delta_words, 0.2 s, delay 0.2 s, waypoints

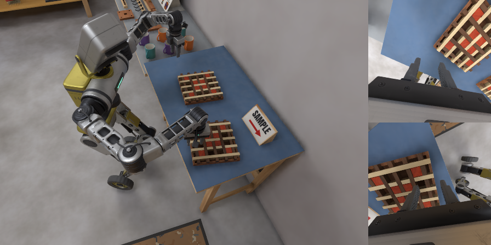R 80 874 481, 1 100 0, -99 1 -12, 50. L -25 792 1028, 0 100 0, 61 0 -80, 44. Base. Camera 983, 3 83 56, 100 -3 0

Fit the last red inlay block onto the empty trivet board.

R left 64 up 28 near 24 tipaway 0 L away 1 tipaway 0 B500500500
